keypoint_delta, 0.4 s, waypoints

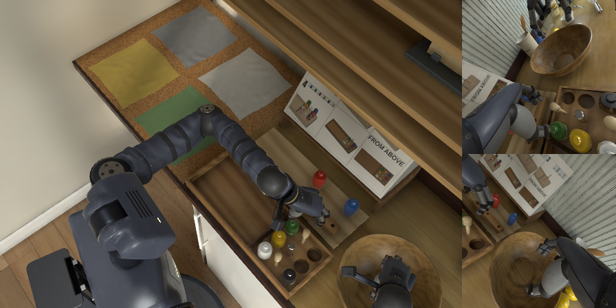R 370 1129 292, 0 100 0, 56 0 83, 69, tips 15 5 124, 24 89 125, 6 89 126, -10 40 66, -21 39 59. L 207 1184 475, 2 100 2, -99 1 10, 51, tips 15 -14 125, 24 -80 126, 6 -80 125, -10 -40 66, -22 -40 59. Base. Camera 1332, 0 87 50, 100 0 0

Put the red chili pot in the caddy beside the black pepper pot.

R500500500497500496502500504t500500500i500499500m500500500r500500499l500500500 L553503650491499498499501495t500502500i500498500m500499500l500500500
